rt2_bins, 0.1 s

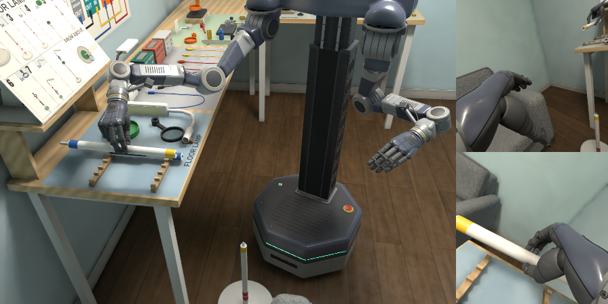R 719 -329 954, 24 29 -93, 85 41 34, 19, tips 15 29 124, 24 63 126, 6 63 126, -10 42 56, -22 42 51. L 287 307 839, 40 -50 -77, -86 9 -50, 96, tips 15 12 123, 21 -106 124, 4 -106 125, -13 -107 122, -28 -104 102. Base. Camera 1308 442 1604, -66 -45 -60, -53 84 -5

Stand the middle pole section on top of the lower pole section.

0 116 139 127 119 123 132 245 128 128 128 128 128 128 128 128 128 128 128 128 128 128 128 128 128 128 128 128 128 0 128 128 128 128 128 128 128 128 128 128 128 128 128 128 128 128 128 128
